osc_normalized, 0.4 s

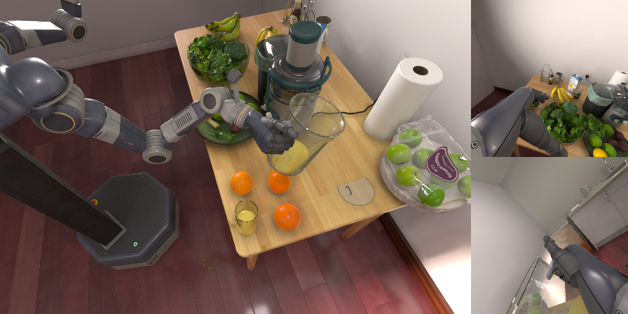R 394 -700 335, 61 -78 -12, -78 -62 5, 0, tips 65 96 79, 22 43 62, 5 46 59, -12 43 56, -29 46 54. L 614 60 400, -3 -69 -73, -100 8 -4, 96, tips 15 12 123, 21 -106 124, 4 -106 125, -13 -107 122, -28 -104 102. Camera 17 -818 824, 40 35 -85, 62 -79 -4

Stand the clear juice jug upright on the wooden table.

[0.395, -0.129, -0.294, -0.152, -0.218, 0.057, 1.00, 0.000, 0.000, 0.000, 0.000, 0.000, 0.000, 0.000, 0.000, 0.000, 0.000, 0.000, 0.000, 0.000, 0.000, 0.000, 0.000, 0.000, 0.000, 0.000, 0.000, 0.000, -1.00, 0.000, 0.000, 0.000, 0.000, 0.000, 0.000, 0.000, 0.000, 0.000, 0.000, 0.000, 0.000, 0.000, 0.000, 0.000]
